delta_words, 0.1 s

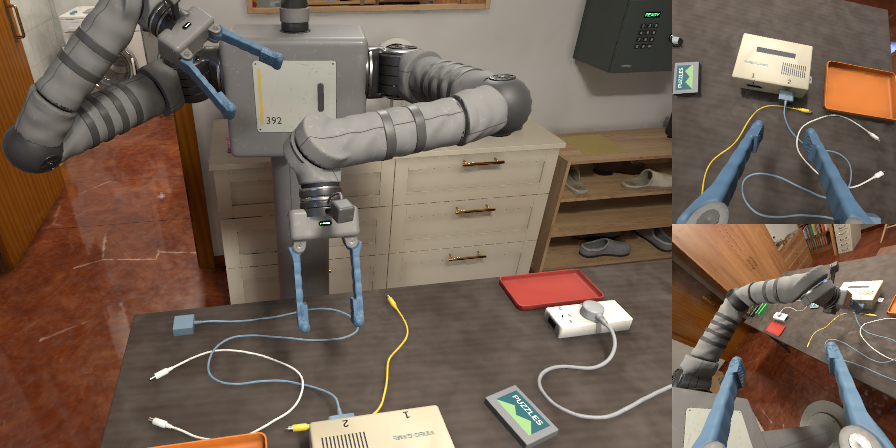R -140 241 859, 81 51 -28, -51 40 -76, 124. L -5 500 561, 8 87 -49, -99 0 -17, 62. Camera 634, 0 52 86, 100 -1 0

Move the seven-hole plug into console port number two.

done
